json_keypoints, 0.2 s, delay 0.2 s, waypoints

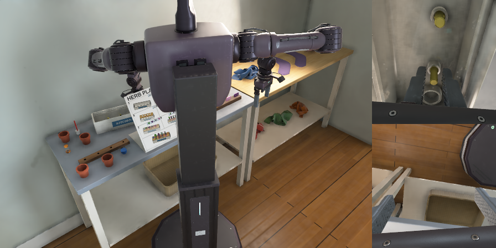R 277 -401 197, 0 0 -100, -70 72 0, 110. L 552 211 38, 4 -15 -99, 96 27 -1, 22. Base. Camera -922 118 985, 80 -8 -59, -13 -99 -4
{"right": {"points": [277.6, -400.9, 317.2, 322.6, -447.5, 197.1, 232.0, -354.3, 197.3]}, "left": {"points": [547.5, 229.2, 157.1, 572.0, 217.1, 38.4, 531.7, 205.8, 38.6]}, "base": [0.0, 0.0, 0.000]}

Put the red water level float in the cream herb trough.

{"right": {"points": [277.9, -400.4, 317.3, 323.2, -447.0, 197.3, 232.3, -354.1, 197.4]}, "left": {"points": [547.4, 229.3, 207.0, 572.0, 217.1, 88.4, 531.7, 205.8, 88.6]}, "base": [0.0, -0.2, 0.000]}
